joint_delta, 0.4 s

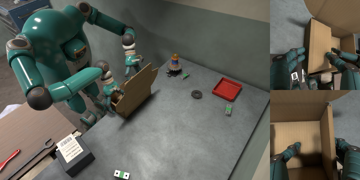R joints 79 49 -74 111 -122 90 4, 476 -147 874, 32 -17 -93, -26 -96 9, 79, tips 0 -49 146, 12 48 147, -12 47 147. L joints 54 36 -37 110 -126 78 -36, 495 23 914, 34 -48 -81, -22 -88 42, 56, tips 0 38 145, 12 -35 146, -12 -35 147. Torso joints 473. Base. Camera 896 -593 1614, -38 57 -72, 88 46 -10

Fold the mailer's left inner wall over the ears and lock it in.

R502481484477498512496509t500492500i500500500m500500500 L590464358496344631551489t500494499i500504499m500505499 T499 B500500500
